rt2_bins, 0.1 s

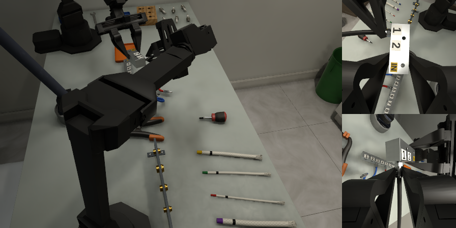R 279 -78 239, -49 64 -59, -10 63 77, 10. L 235 -37 232, 11 -69 -71, -98 -18 2, 30. Camera 151 -651 672, 20 62 -76, 95 -32 0

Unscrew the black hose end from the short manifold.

0 127 127 128 157 133 129 231 127 128 128 128 127 127 156
